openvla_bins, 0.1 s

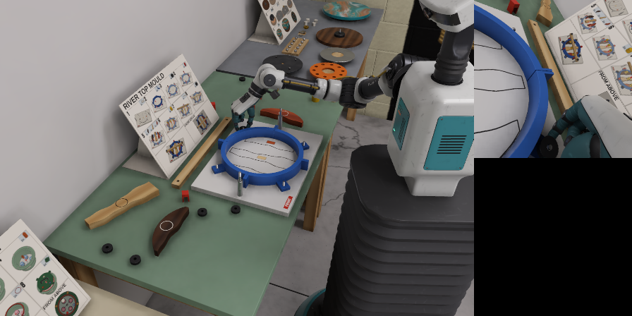R 23 -116 1648, 1 79 61, -92 24 -30, 14, tips 14 27 125, 15 66 126, 6 45 70, -10 42 62, -21 41 56. Base. Camera 970, -1 -79 -61

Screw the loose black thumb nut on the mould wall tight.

128 128 128 128 128 128 50 126 127 128 130 128 128 128 128 128 128 128 128 128 128 128 128 128 128
